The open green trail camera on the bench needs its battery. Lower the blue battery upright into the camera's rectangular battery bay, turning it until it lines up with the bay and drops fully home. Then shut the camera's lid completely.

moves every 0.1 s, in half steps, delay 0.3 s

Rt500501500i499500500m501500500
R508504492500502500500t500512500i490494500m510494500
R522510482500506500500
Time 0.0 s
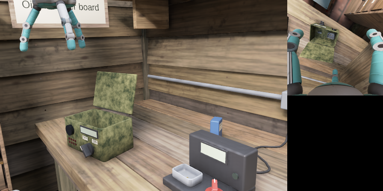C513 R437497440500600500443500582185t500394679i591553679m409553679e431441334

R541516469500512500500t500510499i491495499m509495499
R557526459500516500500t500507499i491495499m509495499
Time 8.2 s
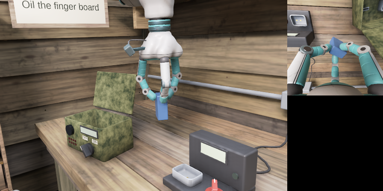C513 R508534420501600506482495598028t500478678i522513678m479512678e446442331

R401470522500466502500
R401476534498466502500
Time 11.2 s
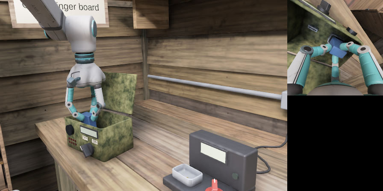C513 R453557448497600507424493564028t500478678i522513678m479512678e435447345

R500506498
hold
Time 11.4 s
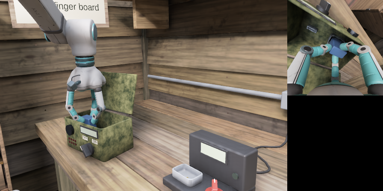C513 R453561448497600507424493564028t500478678i522513678m479512678e435448346

hold
hold
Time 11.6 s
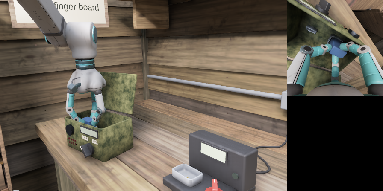C513 R453561448497600507424493564028t500478678i522513678m479512678e435448346

R500500500t500510496i483491491m516494492
Rt500501500i499500500m501500500
R500498500t500498500i502501500m498501500
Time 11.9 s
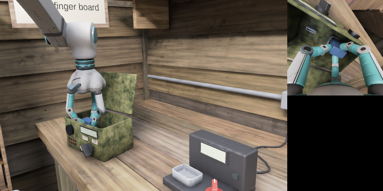C513 R453562448497600507424493564028t500478678i522513678m479512678e435448346

Rt500496500i503502500m497502500
Rt500497499
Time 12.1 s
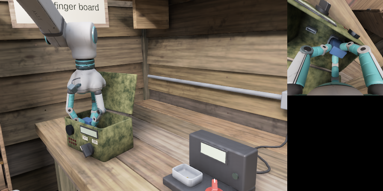C513 R453562448497600507424493564029t500478678i522513678m479512678e435448346

hold
hold
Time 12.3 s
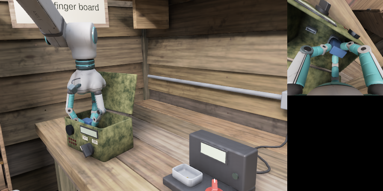C513 R453562448497600507424493564032t500477679i524514679m478513679e435448346

hold
Rm499501499
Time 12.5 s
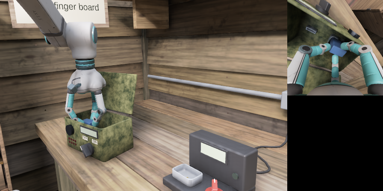C513 R453561448497600507424493564035t500474678i525515679m476514678e435448346

R500498500
R500492500
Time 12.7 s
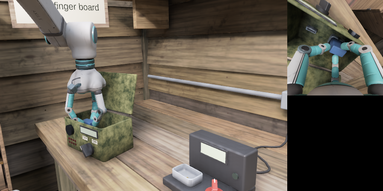C513 R453561448497600508424493564036t500474678i525515678m476514678e435448346

R500484500i502501499m498500500
R500470500i501500499
